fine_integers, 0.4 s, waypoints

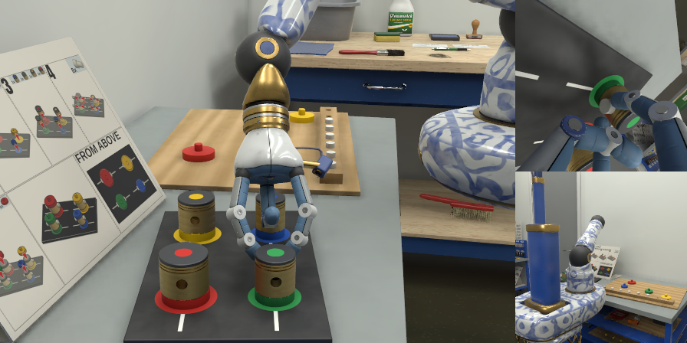R 425 452 53, -15 55 -82, -20 80 57, 31, tips 0 29 102, 18 10 147, -18 11 147. Base. Camera 314 1125 399, 18 -92 -34, -98 -19 0
42462,45248,5279,3664,-28987,-9046,3086,0,2862,10198,1809,1028,14684,-1792,1066,14710,0,0,0

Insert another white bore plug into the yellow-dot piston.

42487,43667,13095,1868,-28539,-7965,3075,0,2869,10189,1791,1031,14688,-1752,1045,14729,2,15,0
